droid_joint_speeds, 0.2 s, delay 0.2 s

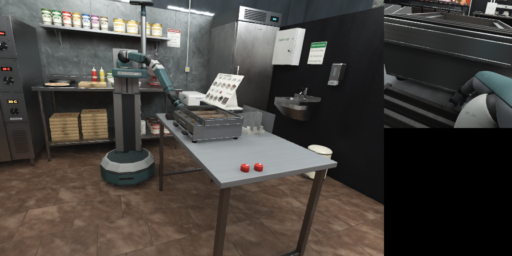R joints -42 88 54 -11 48, 599 529 811, -5 55 -83, 100 9 0, 27, tips 15 18 124, 15 75 125, 6 44 67. Torso joints 774. Base. Camera 2145 188 1205, -93 22 -29, 21 98 6

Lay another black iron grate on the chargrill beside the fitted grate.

[-0.01, -0.35, 0.35, 0.00, 0.00, 0.88, 0.000, 0.000, 0.000, 0.000, 0.000, 0.000, 0.000, 0.000, -0.007, 0.000, 0.000, 0.000, 0.00]
